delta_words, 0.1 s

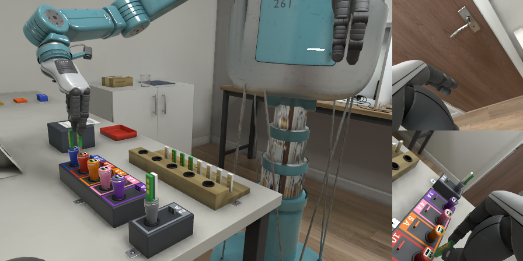R -234 173 582, 1 100 0, 64 -1 -77, 1, tips 15 35 124, 16 57 126, 7 45 62. L 207 3 437, 0 100 0, 39 0 92, 96, tips 15 12 123, 21 -106 124, 4 -106 125. Base. Camera 313, 1 28 96, 100 -4 0

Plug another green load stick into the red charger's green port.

R down 5 tipaway 0 close 1t501511497i502488496m500500500 L right 0 B500500500
